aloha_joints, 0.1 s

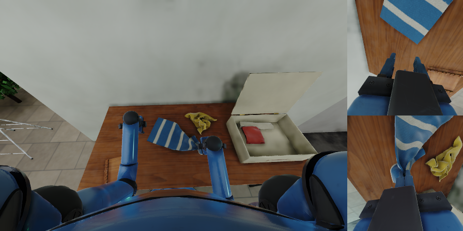R joints -4 -17 131 -1 -96 -92, 382 -199 146, 31 0 -95, 95 9 31, 5. L joints -4 6 117 -1 -105 -87, 512 193 194, 31 0 -95, -95 0 -31, 51. Torso joints 756. Base. Camera 104 -3 873, 60 -2 -80, -4 -100 0
[-0.065, 0.111, 2.038, -0.023, -1.834, -1.515, 0.55, -0.072, -0.298, 2.289, -0.024, -1.680, -1.599, 0.06, 0.756, 0.000, 0.000, 0.000]

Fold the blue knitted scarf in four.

[-0.065, 0.111, 2.038, -0.024, -1.834, -1.515, 0.55, -0.072, -0.299, 2.290, -0.024, -1.678, -1.595, 0.00, 0.756, 0.000, 0.000, 0.000]
